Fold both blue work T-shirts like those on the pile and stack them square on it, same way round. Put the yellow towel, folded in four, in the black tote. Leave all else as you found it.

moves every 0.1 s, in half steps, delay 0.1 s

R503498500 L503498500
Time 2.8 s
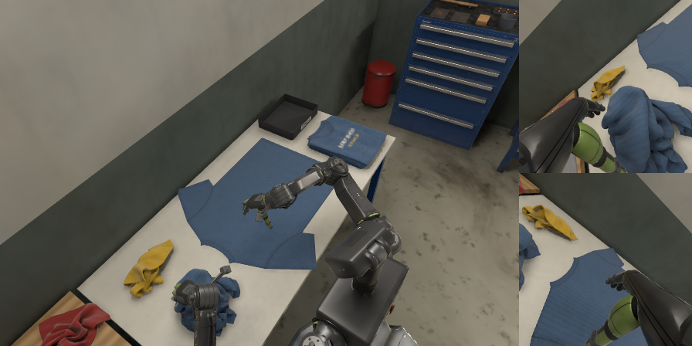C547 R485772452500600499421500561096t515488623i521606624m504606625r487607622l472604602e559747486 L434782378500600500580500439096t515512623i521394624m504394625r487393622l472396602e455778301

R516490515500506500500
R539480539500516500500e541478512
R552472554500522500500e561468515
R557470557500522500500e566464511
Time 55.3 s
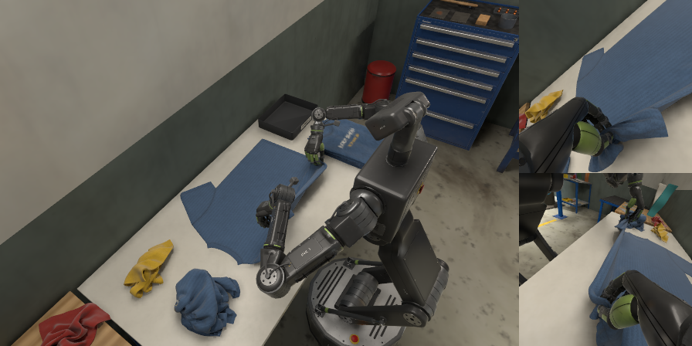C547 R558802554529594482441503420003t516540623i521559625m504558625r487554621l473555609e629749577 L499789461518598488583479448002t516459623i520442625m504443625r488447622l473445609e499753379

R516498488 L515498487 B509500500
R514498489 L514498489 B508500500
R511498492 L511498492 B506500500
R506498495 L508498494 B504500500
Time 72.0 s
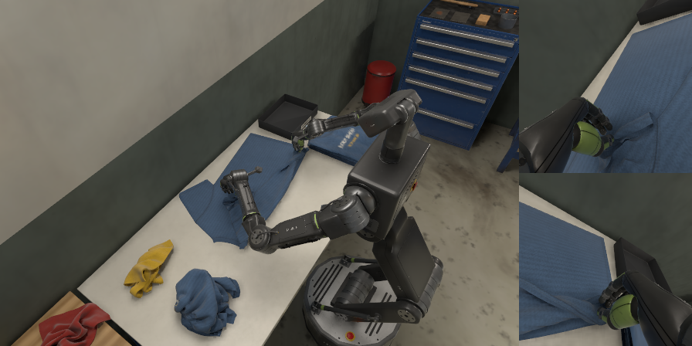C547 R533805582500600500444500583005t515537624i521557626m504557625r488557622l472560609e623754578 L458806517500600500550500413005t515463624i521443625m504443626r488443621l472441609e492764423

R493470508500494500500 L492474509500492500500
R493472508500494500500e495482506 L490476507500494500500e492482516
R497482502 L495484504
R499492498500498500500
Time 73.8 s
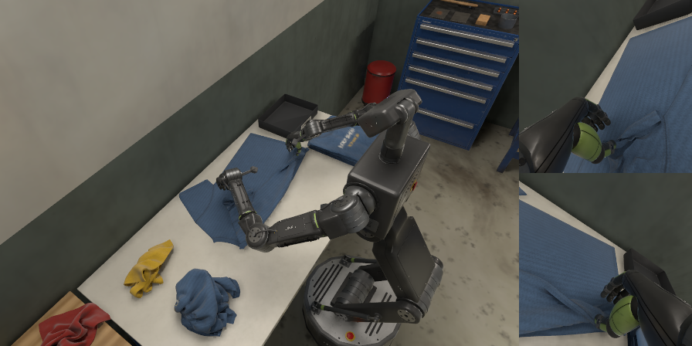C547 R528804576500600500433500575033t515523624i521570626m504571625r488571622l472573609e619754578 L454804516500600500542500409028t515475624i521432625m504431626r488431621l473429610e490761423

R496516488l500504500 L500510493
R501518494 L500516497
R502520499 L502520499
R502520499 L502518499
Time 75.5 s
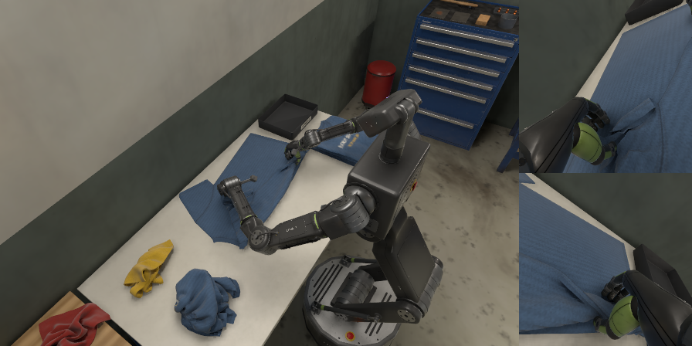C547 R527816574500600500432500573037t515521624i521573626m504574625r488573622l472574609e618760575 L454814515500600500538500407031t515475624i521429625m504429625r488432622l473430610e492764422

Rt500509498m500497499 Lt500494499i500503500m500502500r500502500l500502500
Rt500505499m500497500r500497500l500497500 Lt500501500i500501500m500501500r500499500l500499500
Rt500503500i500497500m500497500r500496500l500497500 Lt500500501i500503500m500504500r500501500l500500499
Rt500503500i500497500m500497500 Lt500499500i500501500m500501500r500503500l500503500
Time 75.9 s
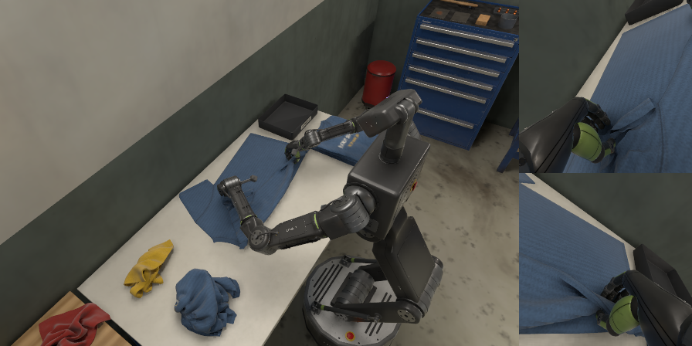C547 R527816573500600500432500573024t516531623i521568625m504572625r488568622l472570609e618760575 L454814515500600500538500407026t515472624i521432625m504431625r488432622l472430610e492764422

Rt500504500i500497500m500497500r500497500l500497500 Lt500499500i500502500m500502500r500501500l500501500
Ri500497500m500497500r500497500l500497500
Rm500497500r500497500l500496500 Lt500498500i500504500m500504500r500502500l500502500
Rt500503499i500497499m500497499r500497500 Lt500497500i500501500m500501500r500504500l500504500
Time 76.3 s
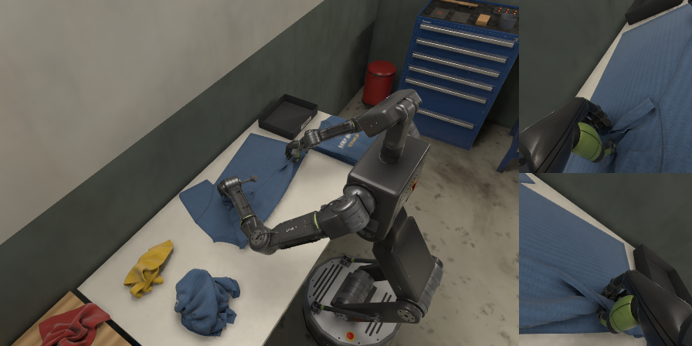C547 R527816573500600500432500573017t516534623i521564625m504568625r488564622l472567609e618760575 L454814515500600500538500407023t515472624i521434625m504433625r488433622l472432609e492764422

Rt500504499i500497499m500497499r500497500l501497500 Lt500498500i500503500m500503500r500503500l500502500
Rm500498500 Lt500498500r500505500l500505500
Lt500494498i500504499m500503499
Rr500499500l500499500 L502498499t501491498i500505499m500503499r500504500l500504500
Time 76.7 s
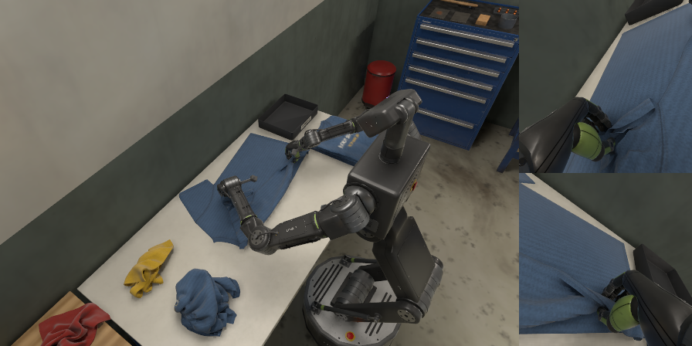C547 R527816574500600500432500573011t516537622i521561624m504565624r488561622l473563609e618760575 L454814515500600500538500407018t515469624i521437625m504436625r488439622l472436609e492764422

Ri500499500m500499500r500499500 Lm500503499l500503500
Rt500502500i500498500l500499500
Rm500499500r500499500 Lt500497500i500502500m500502500r500502500
Rt500502500i500498500m500498500r500499500l500499500 Lm500502500r500502500l500502500
Rt500503499i500498500r500498500l500498500 Lt500498500i500502500r500502500
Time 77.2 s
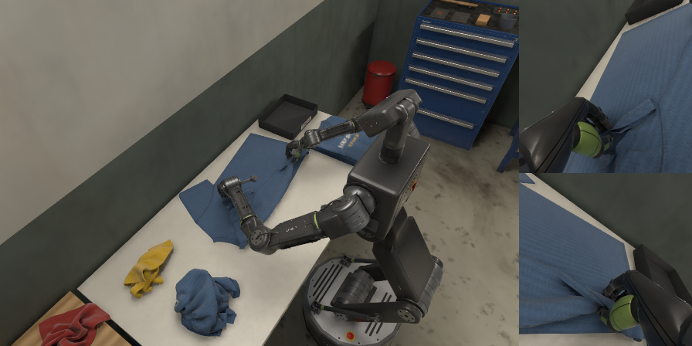C547 R527816574500600500432500573009t516538622i521560624m504564625r488560622l473562609e618760575 L454814515500600500538500407005t516461622i521442624m504440624r488442622l472440609e492764422

Rm500498500 Lt500497499i500502499m500502499r500503500l500502500
Rt500503499i500498500r500498500 Li500503499m500502500l501502500
Rm500499500l500499500 Lm500502500
Ri500498500m500499500
Rt500503500r500499500l500499500
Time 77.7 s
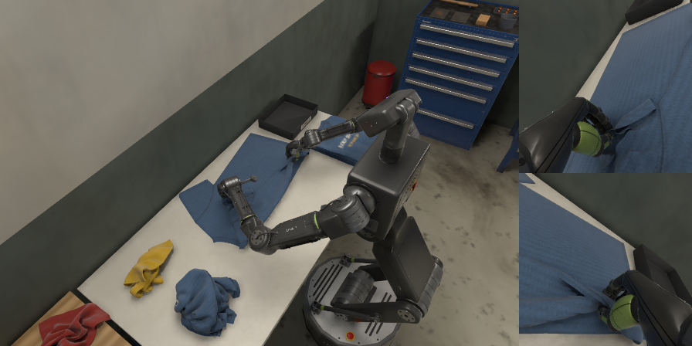C547 R527816574500600500432500573005t516540622i521559624m504561625r488558622l472560609e618760575 L454814515500600500538500407000t516458622i521444624m504443624r488445622l473443609e492764422

Rm500499500 Lr500501500l500501500
Ri500497499r500498500l500499500 Lt500498500m500501500
Rt500503499m500498500l500498500
Rt500504499i500496499r500498500
Lt500497499i499503500m500501500r500501500l500501500
hold
Rm500498500r500499500l500499500
Ri500496499 Lt500496499i500504499m500502500r500501500l500501500
Rr500499500
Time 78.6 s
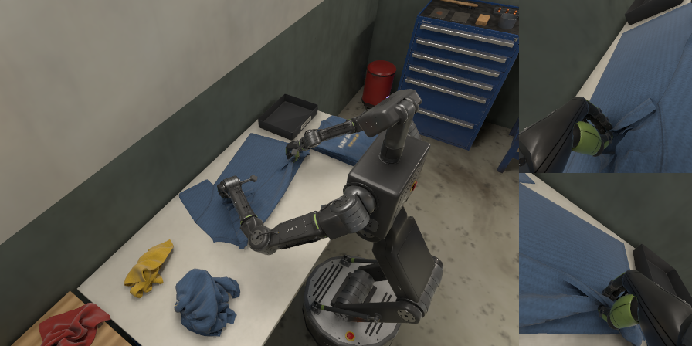C547 R527816574500600500432500573002t515541623i521558625m504559625r488555622l472557609e618760575 L454814515500600500538500407000t516459622i520444625m504444625r488447622l473445609e492764422

Rt501505498r500499500l500499500
Ri499496499 Lt500495499i500504499r500501500l500501500
hold
Rt500505499 Lm500502499r500501500
Lt500495498i500505498r500501500l500501500
Rm500498499r500499500 Lr500501500
Ri500495498l500499500 Li499506498
Rt501506498r500498500
hold
Ri500495499
Lt501494498
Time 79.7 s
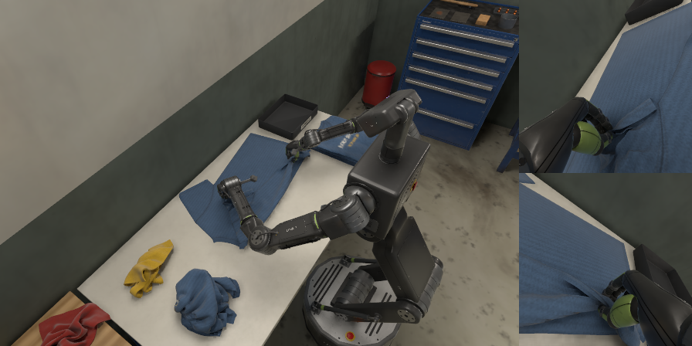C547 R527816573500600500432500573001t515541623i521557625m504558625r488553622l472555609e618760575 L454814515500600500538500407000t515458623i521444625m504446625r488449622l472447610e492764422

hold
hold
Rm500498499
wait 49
R500490497500498500500 L505482494500496500500
R501484494500496500500e498488507 L512464489500494500500
R502480493500496500500 L515456487500492500500
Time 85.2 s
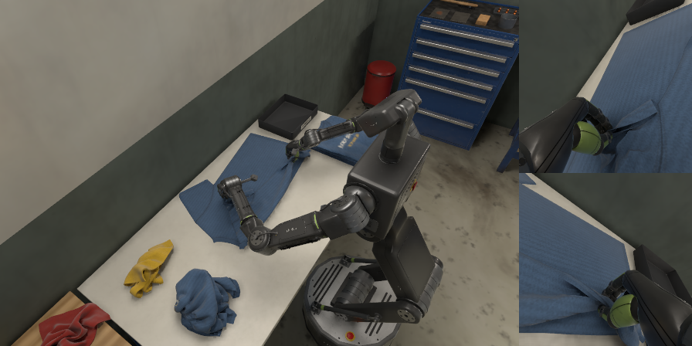C547 R526815573500600500431500573001t515541623i521557625m504557624r488552622l472555609e618759575 L454811514500600500539500408000t515458623i521444625m504446625r488449622l472447610e492764422

R502482493 L513458488500490500500
R502482493500496500500 L513458488500490500500
R502482493 L513460488500492500500
R504484495500498500500 L517462483500492500500
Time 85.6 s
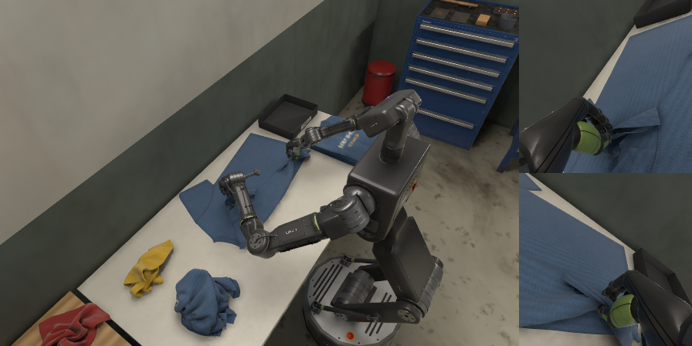C547 R527812572500600500429500571001t516541623i521557625m504557624r488552622l472555609e618757576 L457803511500600500546500411000t515458623i521444625m504446625r488449622l472447610e491762418

R505486494500498500500 L519466479500492500500
R507486492500496500500 L519470476500490500500
R507486492500496500500 L522470476500490500500
R505486494 L521470477500492500500
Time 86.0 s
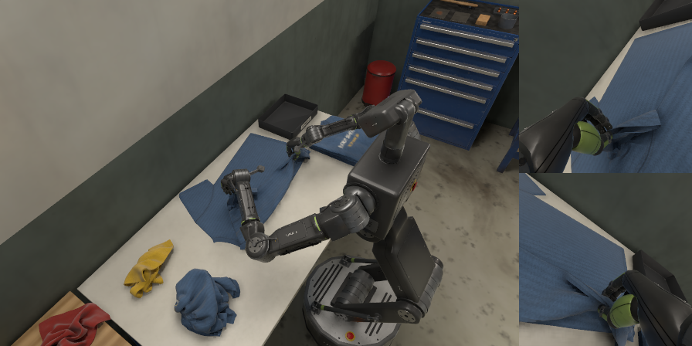C547 R528809571500600500428500569001t516541623i521557625m504557624r488552622l472555609e619756577 L461796507500600500552501414000t515458623i521444625m504446625r488449622l472447610e490761413

R505486494500498500500 L522470479499492498500
R507486492500496500500 L521470477499492498500
R508486494 L521468477500492500500
R507486492500496500500 L522468476500492500500e495486484
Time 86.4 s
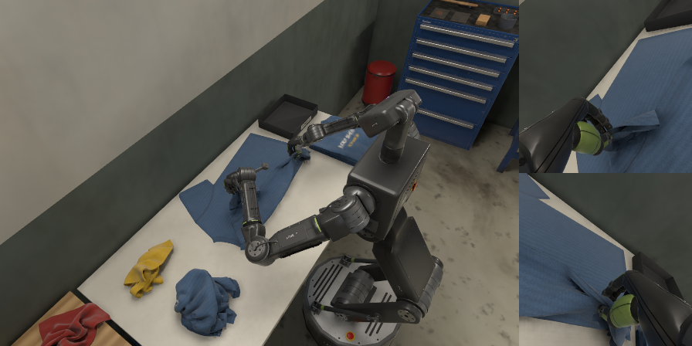C547 R529806570500600500426500568001t516541623i521557625m504557624r488552622l472555609e620755577 L465790503500600500557500418000t515458623i521444625m504446625r488449622l472447610e490760409

R505486494 L522470476500492500500
R505486494500498500500 L521470477500492500500
R505486494500498500500 L519468476499492498500
R505486494500496500500 L521468477499492498500
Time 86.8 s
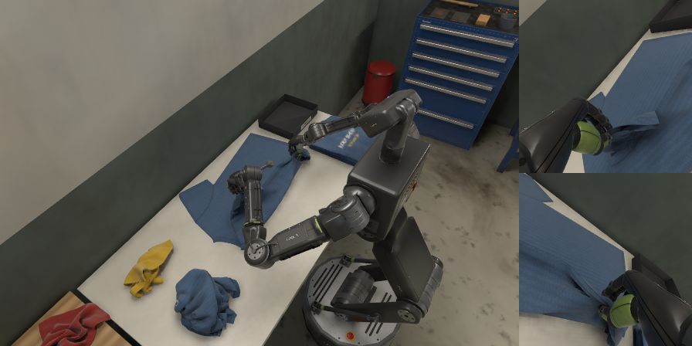C547 R530804568500600500425500566001t516541623i521557625m504557624r488552622l472555609e621754578 L470784498500600500562501421000t515458623i521444625m504446625r488449622l472447610e489757405

R506486495 L521470477500490500500
R507486492500498500500 L521470477500490500500
R507486492500496500500 L521468477500492500500
R509486488500496500500 L523470473500492500500
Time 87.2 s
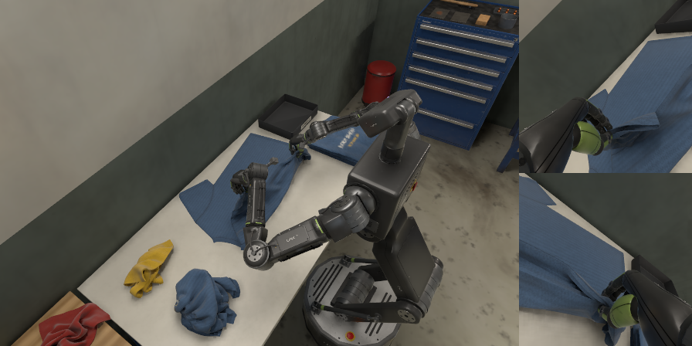C547 R531801567500600500424500564001t516541623i521557625m504557624r488552622l472555609e622753578 L474777493500600500567500426000t515458623i521444625m504446625r488449622l472447610e489755402

R511486484500496500500 L525474469500490500500
R513486480500494500500 L526476468499490498500
R513484483500494500500 L525476469499492498500
R513484483500494500500 L525476469500492500500
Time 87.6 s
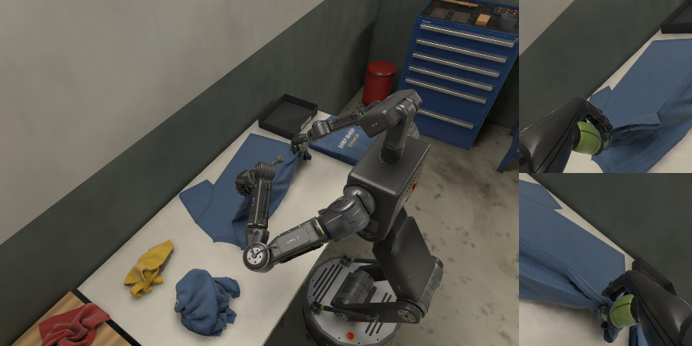C547 R533798564500600500421500561001t516541623i521557625m504557624r488552622l472555609e623752579 L479772487500600500572500431000t515458623i521444625m504446625r488449622l472447610e489753399

R511484482500494500500 L525474469500490500500
R511484482500494500500 L525476469500490500500
R513484483500494500500 L526474471500492500500
R513484483500494500500 L526474471497492500500
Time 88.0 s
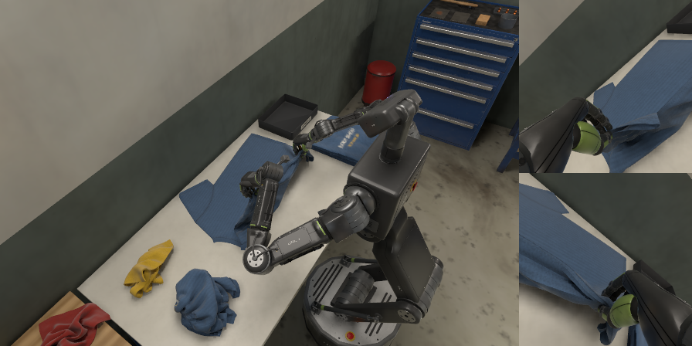C547 R535795561500600500418500558001t516541623i521557625m504557624r488552622l472555609e625751579 L484767481500600501577501436000t515458623i521445625m504446625r488449622l472447610e489751396

R511486484 L523476471497492500500
R507490490500498500500 L516484481
L507494492500498500500
hold
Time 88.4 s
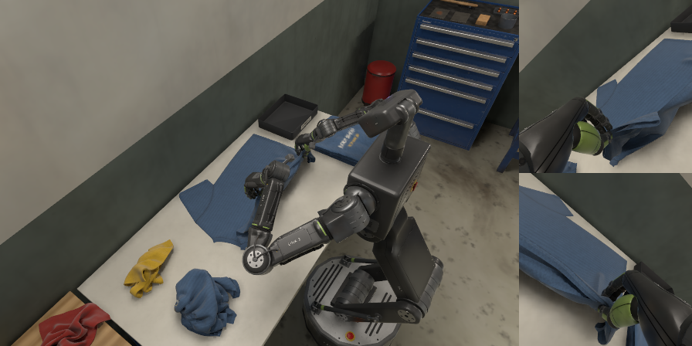C547 R537793558500600500417500556001t516541623i521557625m504557624r488552622l472555609e626750580 L488763476500600500580500440000t515458623i521445625m504446625r488449622l472447610e488749395

hold
hold
hold
hold
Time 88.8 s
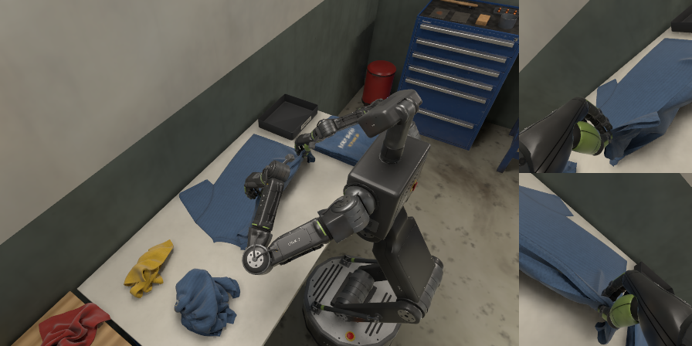C547 R537793558500600500417500556001t516541623i521557625m504557624r488552622l472555609e626750580 L488763476500600500580500440000t515458623i521445625m504446625r488449622l472447610e488749395

hold
hold
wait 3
B499500500
B491501500
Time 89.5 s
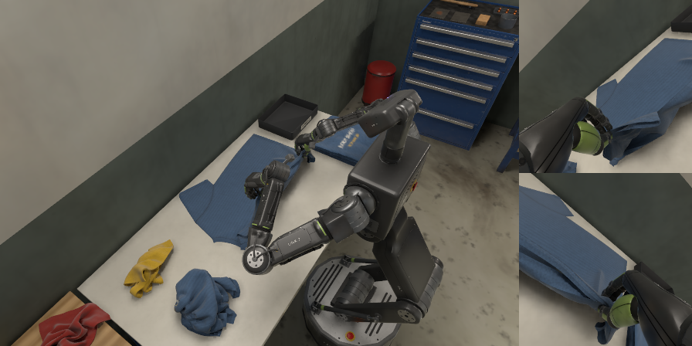C547 R537793558500600500417500556001t516541623i521557625m504557624r488552622l472555609e626750580 L488763476500600500580500440000t515458623i521445625m504446625r488449622l472447610e488749395

B477504500
B462506500
B451508500
B446508500
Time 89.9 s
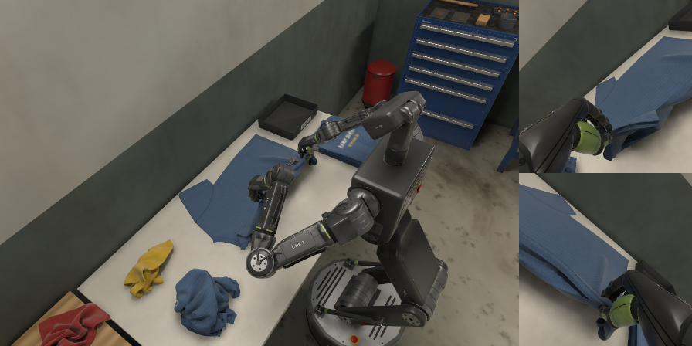C547 R542794553500600500417500556001t516541623i521557625m504557624r488552622l472555609e632750573 L493764471500600499580499440000t515458623i521445625m504446625r488449622l472447610e494749388

B448508500
B456506500
B470504500
B487502500
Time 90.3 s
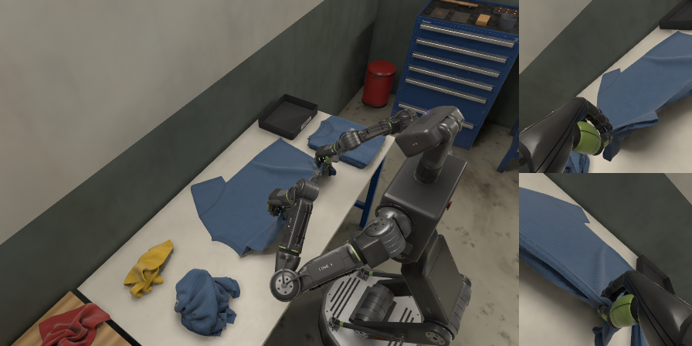C547 R559793535500600501417499556001t516541623i521557625m504557624r488552622l472555609e647750558 L510763453500600500580500440000t515458623i521445625m504446625r488449622l472447610e510749373

hold
hold
hold
hold
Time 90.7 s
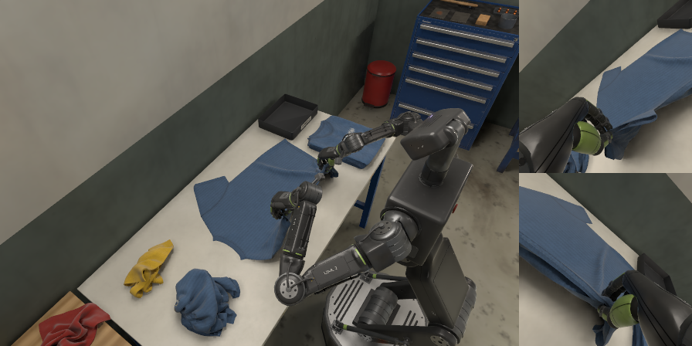C547 R560794534500600500417500556001t516541623i521557625m504557624r488552622l472555609e649750555 L511764452500600500580500440000t515458623i521445625m504446625r488449622l472447610e512749371

hold
hold
L500498500
hold
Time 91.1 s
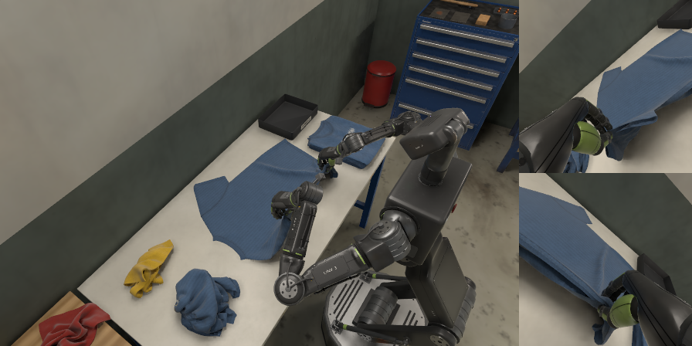C547 R561793534500600500417500556001t516541623i521557625m504557624r488552622l472555609e650750555 L512763451500600500580500440000t515458623i521445625m504446625r488449622l472447610e512749371

hold
hold
hold
hold
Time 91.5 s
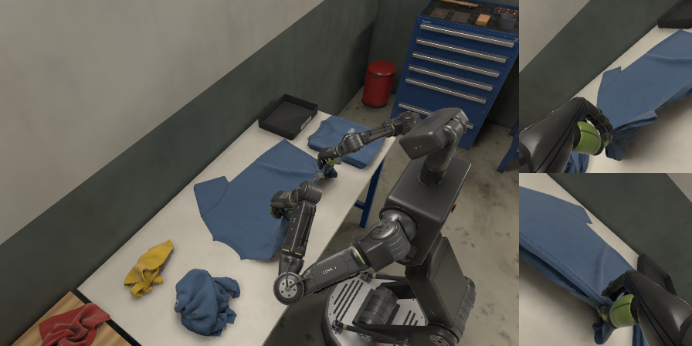C547 R561793534500600500417500556001t516541623i521557625m504557624r488552622l472555609e650750555 L511763452500600500580500440000t515458623i521445625m504446625r488449622l472447610e512749371

hold
hold
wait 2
R504504499 L505512494500498500500
R506512501 L512528489500494500500
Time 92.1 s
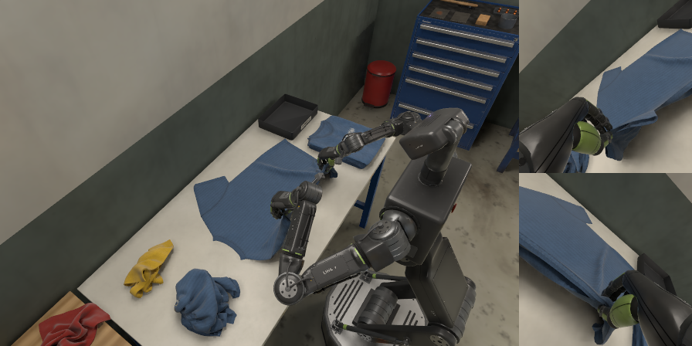C547 R561793534500600500417500556001t516541623i521557625m504557624r488552622l472555609e650750555 L511763452500600500580500440000t515458623i521445625m504446625r488449622l472447610e512749371

R506516501 L512534486500492500500
R506516501 L510536487500494500500
R506514501 L510534487500494500500
R506514501 L512534489500492500500
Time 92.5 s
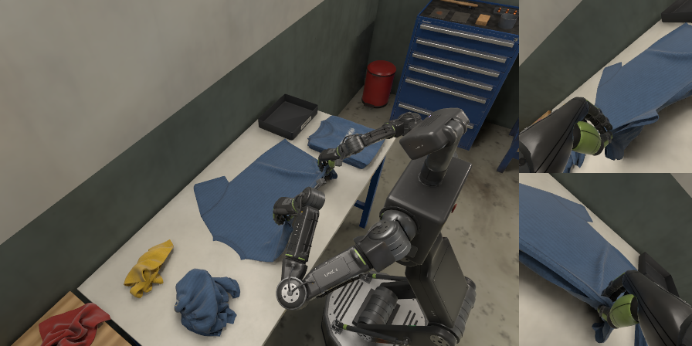C547 R561797534500600500417500556001t516541623i521557625m504557624r488552622l472555609e651751555 L513771449500600500582500443000t515458623i521445625m504446625r488449622l472447610e514752367

R506514501 L512534489501492502500
R506516501 L512534486500494500500
R506516501 L512534486500494500500
R504514499 L510534487500494500500
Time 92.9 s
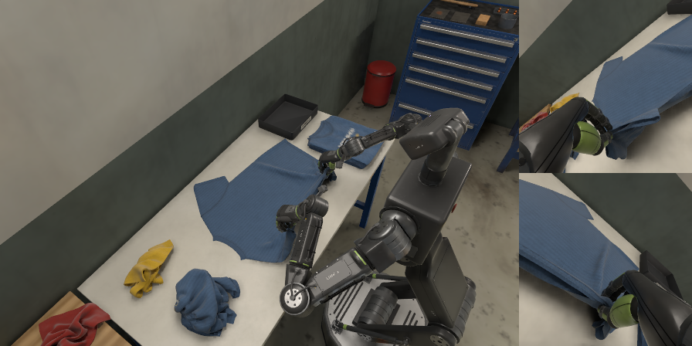C547 R562800534500600500417500556001t516541623i521557625m504557624r488552622l472555609e652752554 L516778447500600500585500448000t515458623i521445625m504446625r488449622l472447610e517755364

R506514501 L512534489500494500500
R506514501 L512534489500492500500
R504514502 L510536487500492500500
R503512500 L510532487500494500500
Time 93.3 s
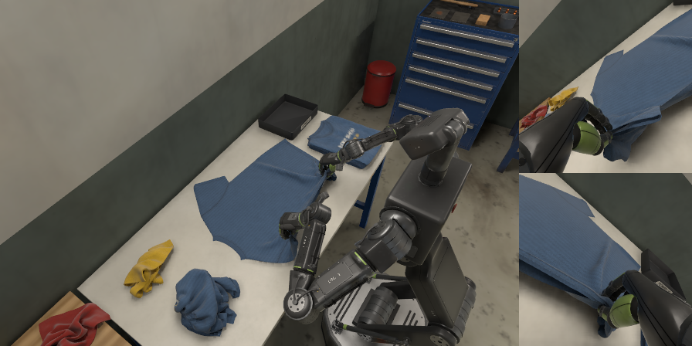C547 R563804535500600500417500556001t516541623i521557625m504557624r488552622l472555609e653753554 L518786445500600500588500452000t515458623i521445625m504446625r488449622l472447610e520758361

R504508499 L507518492
hold
hold
L502498499
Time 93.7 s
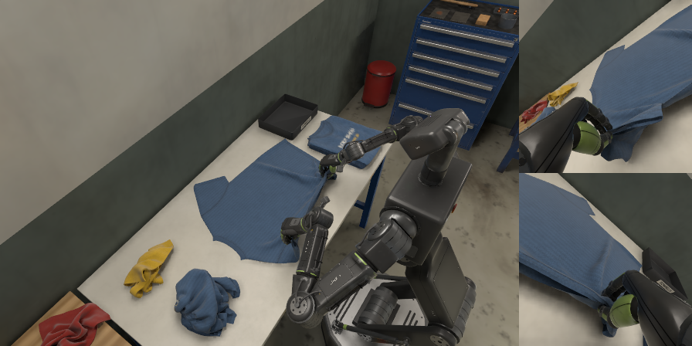C547 R563806535500600500417500556001t516541623i521557625m504557624r488552622l472555609e654754553 L519791443501600500589500455000t515458623i521445625m504446625r488449622l472447610e522759359

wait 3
R500504497
R502510496
R502512496
R502512496
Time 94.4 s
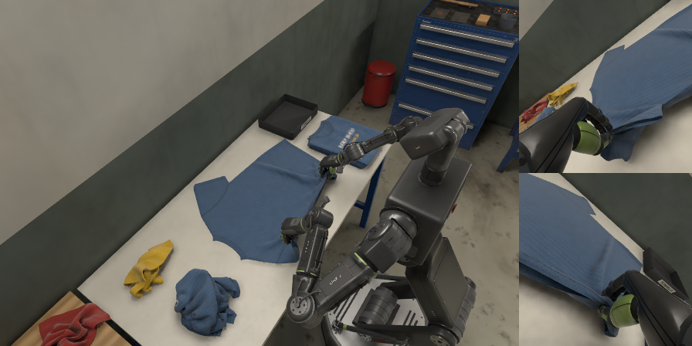C547 R564808535500600500417500556001t516541623i521557625m504557624r488552622l472555609e654755553 L519791443501600500589500455000t515458623i521445625m504446625r488449622l472447610e522759359

R504512495
R504512495
R501512494
R501512494
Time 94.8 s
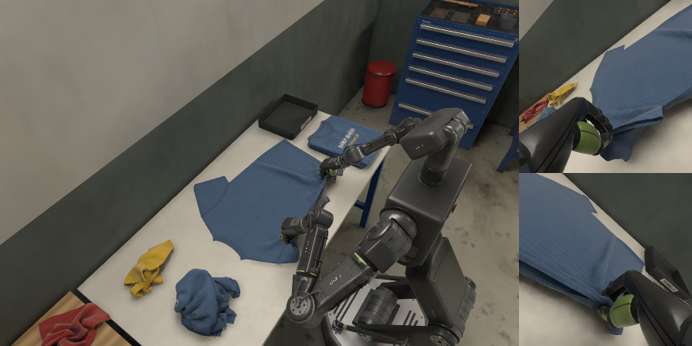C547 R564811534500600500417500556001t516541623i521557625m504557624r488552622l472555609e654756553 L519791443501600500589500455000t515458623i521445625m504446625r488449622l472447610e522759359

R502510496
R504510495
R504506495t500503499i500496499m500499500r500502500l500501500
R506502495t499495501i500502500m500504501r500508500l500507500
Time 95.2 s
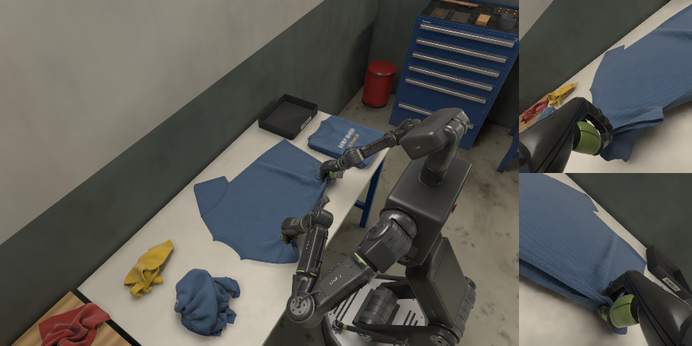C547 R564813533500600500417500556001t516541623i521557625m504557624r488552622l472555609e654758552 L519791443501600500589500455000t515458623i521445625m504446625r488449622l472447610e522759359

R506498495t499489501i500506500m500506501r500511500l500510500
R506498495l499509500
R506498495t500488500i500510500m500508500r500509500l500508500
R506498495t500494500i500505500m500504500r500505500
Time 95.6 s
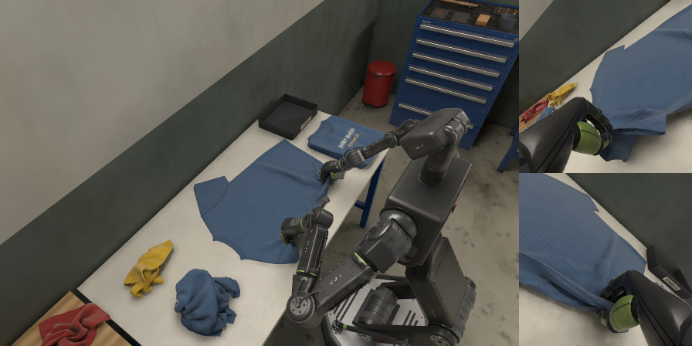C547 R565813532500600500417500556016t515532624i521562625m504563625r488563622l472564609e655758552 L519791443501600500589500455000t515458623i521445625m504446625r488449622l472447610e522759359

R506498495t500490500i500509500m500509500r500510500l501510500
R505498496t500495500i500504500m500505500r500505500l501506500
R506498495t500490500i500510500m500510500r500510500l500511500
R508494497
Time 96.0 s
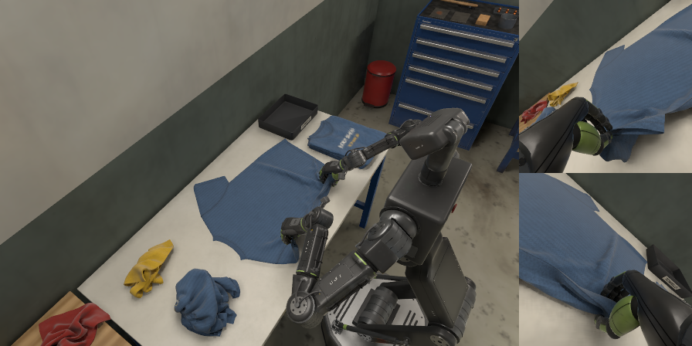C547 R566813531500600500417500556033t515522624i521571625m504571625r488572622l473573609e655758552 L519791443501600500589500455000t515458623i521445625m504446625r488449622l472447610e522759359

R508482501500502500500
R509468508e504478509
R510460510500502500500
R510458510500502500500
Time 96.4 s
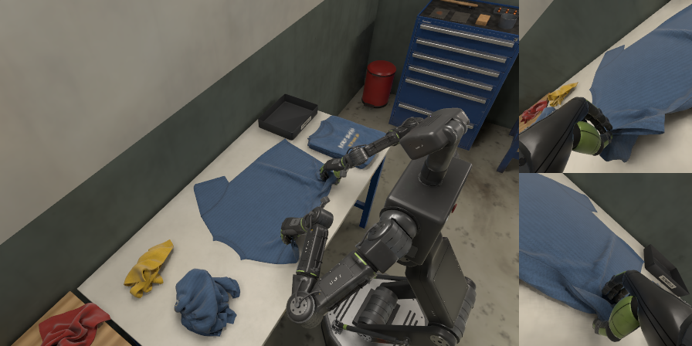C547 R567809532500600500418500557046t515516624i521578625m504577625r488578622l472580610e656756552 L519791443501600500589500455000t515458623i521445625m504446625r488449622l472447610e522759359

R510460510
R509460508500502500500
R510460510
R510458510500502500500
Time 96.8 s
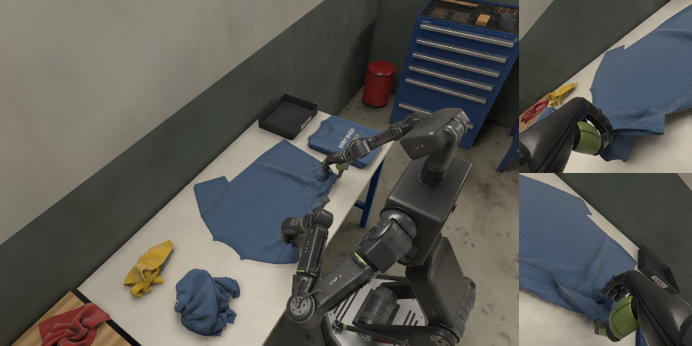C547 R569801535500600500419500558046t515516624i521578625m504577625r488578622l472580609e658751554 L519791443501600500589500455000t515458623i521445625m504446625r488449622l472447610e522759359

R510460510499502498500
R508460511500504500500
R509462508
R509462508500502500500
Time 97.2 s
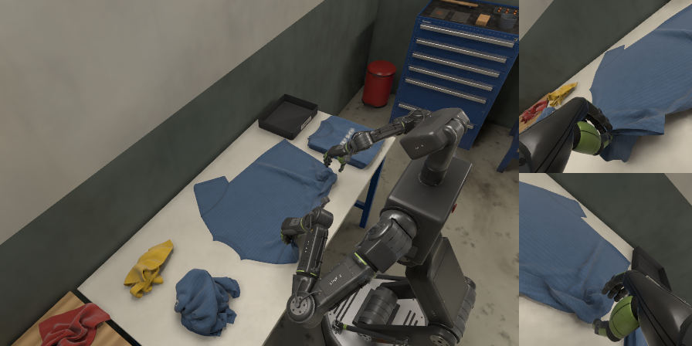C547 R571792537500600500420500560046t515516624i521578625m504577625r488578622l472580609e660747555 L519791443501600500589500455000t515458623i521445625m504446625r488449622l472447610e522759359

R506476505
hold
hold
hold
R508510501500486500500t500501500i500499500l500499500
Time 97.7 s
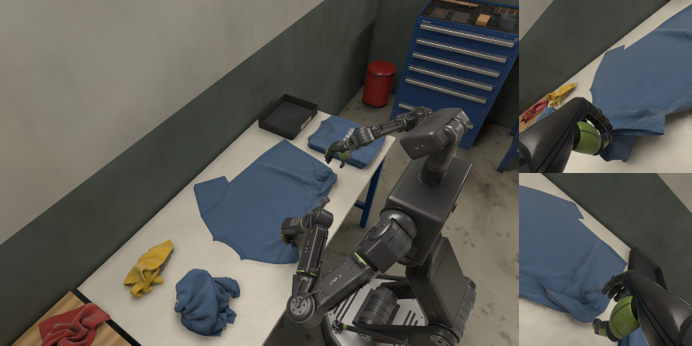C547 R572788538500600500420500560046t515516624i521578625m504577625r488578622l472580609e661745556 L519791443501600500589500455000t515458623i521445625m504446625r488449622l472447610e522759359

R514520505500474500500r500499500l500498500
R519526509500468500500t501506500i500497500m500499500
R519526509500468500500t500500501i499500500m501500500r500498500l500498500
R516526508500468500500t500504500i500498500m500498500
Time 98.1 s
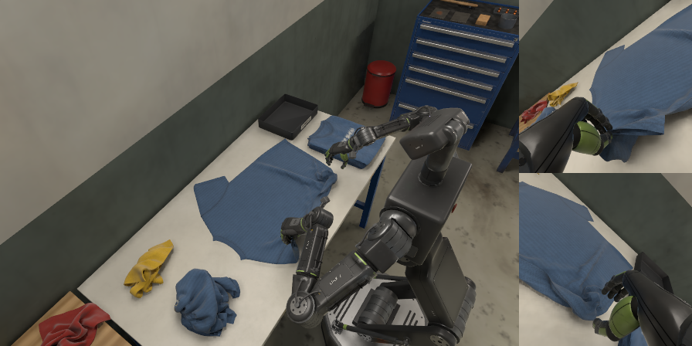C547 R574792539500600500412500547044t515518624i521577625m504577625r488577622l472579609e667743555 L519791443501600500589500454000t515458623i521445625m504446625r488449622l472447610e522759359

R515526507498468501500t500501500i500498500m500497500r500498500l500498500
R516526505498468501500t500504499m500499500
R518526507500468500500t500501500i500498500m500497500r500498500
R518526507500468500500t500504500i500498500m500499500
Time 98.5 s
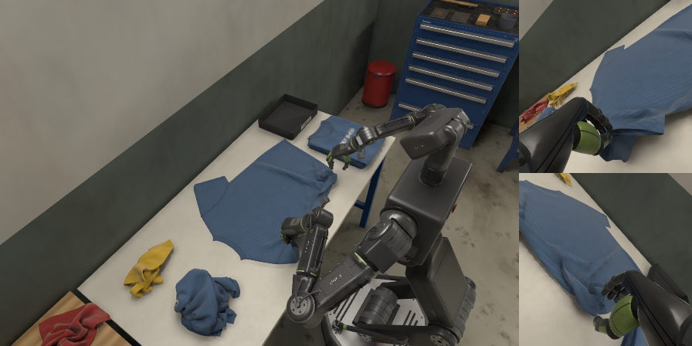C547 R577798541500600500403500524039t515521624i521574625m504575625r488575622l472577609e674740554 L519791443501600500589499455000t515458623i521445625m504446625r488449622l472447610e522759359

R516524505500470500500t500498500i500499500m500499500l501499500
R510514503501480502500t500499500m500499500
hold
R502498499
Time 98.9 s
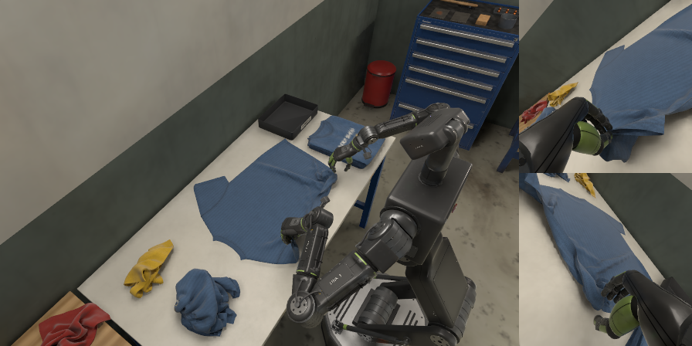C547 R580803543500600500400500504037t515521624i521573625m504574625r488574622l473576609e677739553 L519791443501600500589500455000t515458623i521445625m504446625r488449622l472447610e522759359

hold
hold
hold
R500496497
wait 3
R499506498500498500500
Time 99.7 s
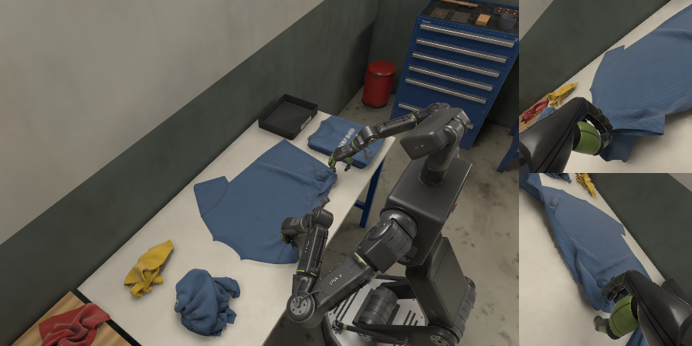C547 R580803543500600500400500503037t515521624i521573625m504573625r488574622l473576609e677739553 L519791443501600500589500455000t515458623i521445625m504446625r488449622l472447610e522759359

R498512501500496500500
R498516501500494500500
R501516502500494500500
R500516500500494500500
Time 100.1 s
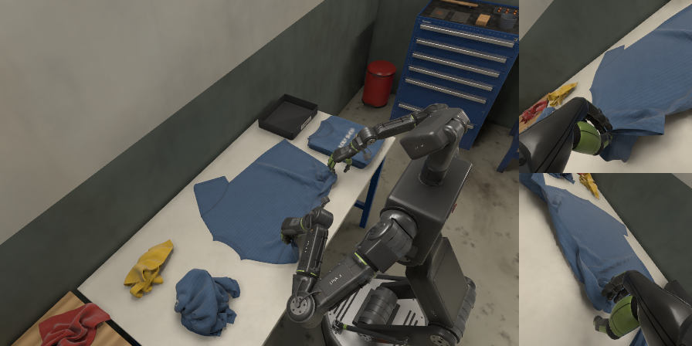C547 R579806543500600500400500500037t515521624i521573625m504573625r488574622l473576609e676740553 L519791443501600500589500455000t515458623i521445625m504446625r488449622l472447610e522759359

R498516501500494500500
R498516501500494500500
R500514500500494500500
R500514500e494500502
